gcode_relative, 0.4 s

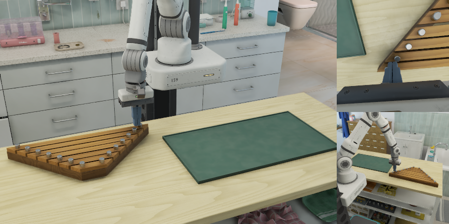R 414 -281 77, 0 0 -100, -1 -100 0, 0. Base. Camera 1626 -635 746, -83 32 -45, 36 93 1

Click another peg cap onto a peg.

G91 G1 X9.0 Y-10.3 Z-8.9 A0.0 B0.0 C0.0 S5.0
